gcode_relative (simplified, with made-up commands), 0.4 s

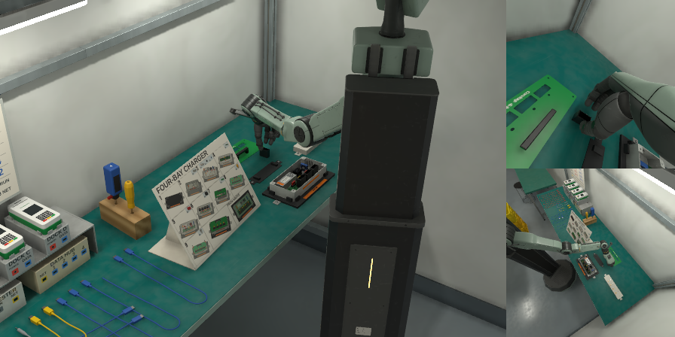R 677 397 60, 0 0 -100, 90 -44 0, 36, tips 20 29 149, 31 83 150, 8 84 149, -13 48 80. Base. Camera -1692 157 1428, 84 10 -53, 12 -99 0

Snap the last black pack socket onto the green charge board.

G91 G1 X0.2 Y-0.2 Z-19.7 A-0.5 B0.0 C0.4 S23.6
M100 (thumb) 0.0 7.3 0.0
M100 (index) 0.0 -7.9 -0.2
M100 (middle) 0.0 -6.3 0.9
